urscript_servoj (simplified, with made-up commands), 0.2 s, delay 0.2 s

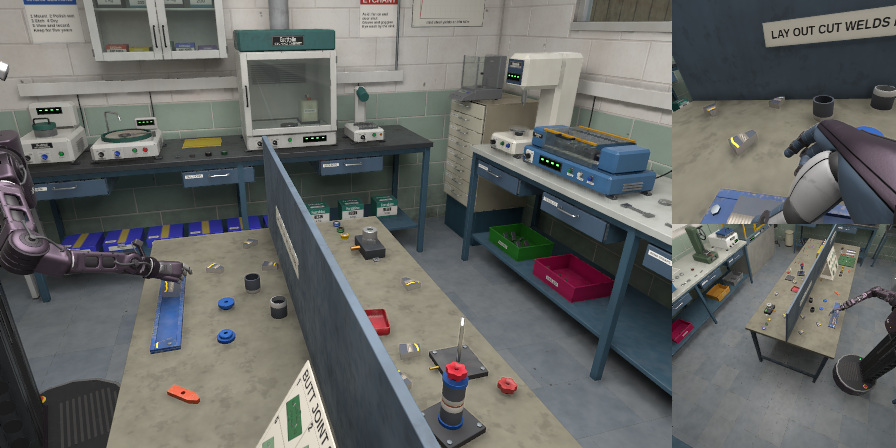R joints 7 67 -39 98 43 -9 79, 471 -287 70, 28 66 -70, 92 -40 0, 46, tips 12 -1 105, 12 79 105, 5 37 62, -8 34 55, -18 33 49. Torso joints 783. Base. Camera 272 -1687 812, 45 80 -40, 87 -50 -1
servoj([0.1173, 1.1717, -0.6741, 1.7030, 0.7466, -0.1655, 1.3785])
rq_move(110)
set_thumb([0.012, -0.001, 0.105])
set_index([0.012, 0.079, 0.105])
set_middle([0.005, 0.037, 0.062])
set_ring([-0.008, 0.034, 0.055])
set_little([-0.018, 0.033, 0.049])
set_torso([0.783])
set_base([0.000, 0.000, 0.0000])

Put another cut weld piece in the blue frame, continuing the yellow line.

servoj([0.0949, 0.7929, -0.3520, 1.7371, 0.3381, -0.6212, 1.5723])
rq_move(111)
set_index([0.013, 0.079, 0.105])
set_little([-0.017, 0.033, 0.050])
set_base([0.000, 0.000, -0.0002])
